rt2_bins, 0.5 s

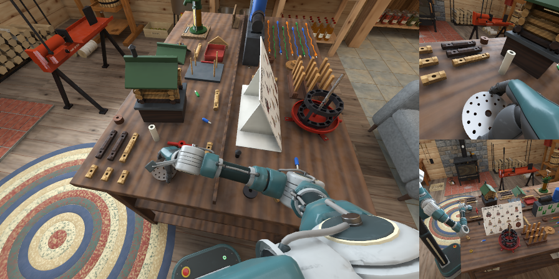R 458 54 20, -5 35 -93, 99 12 0, 87, tips 15 -4 125, 24 99 126, 6 97 126, -10 40 59, -21 39 53. Base. Camera 122 -24 630, 55 -17 -81, -29 -96 0

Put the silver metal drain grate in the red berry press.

0 128 128 165 128 128 128 63 128 128 128 128 128 128 128 128 128 128 129 127 128 129 127 128 128 128
